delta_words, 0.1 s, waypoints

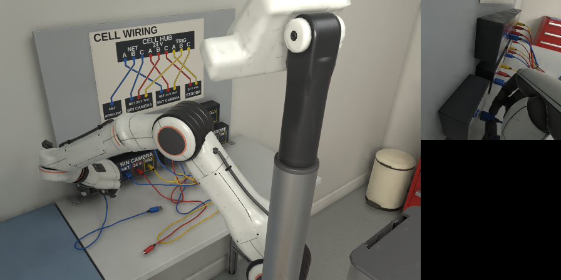R -362 726 990, -25 91 34, 77 -3 63, 0, tips 23 52 153, 26 83 156, 10 64 89, -14 62 80, -32 60 72. Base. Camera 772, 1 47 88, 100 -1 0

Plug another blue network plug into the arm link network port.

R left 7 up 1 away 7 ccw 1 close 1t506524487i505477486m500500500r499500500l501500500 B500500500
